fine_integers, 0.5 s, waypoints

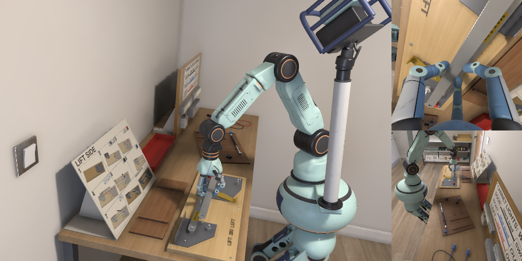R 358 277 81, -5 0 -100, 100 -1 -5, 28, tips 0 -25 147, 16 12 144, -17 12 145. Base. Camera 247 1396 784, 15 -91 -38, -98 -20 9
35787,27742,8075,-22083,-21928,556,2789,0,-2478,14679,1621,1234,14414,-1664,1228,14464,0,0,0

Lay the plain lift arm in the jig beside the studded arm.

33242,27337,6639,-22046,-21898,640,1309,0,-1687,14381,1458,827,14275,-1470,752,14300,-7,1,1
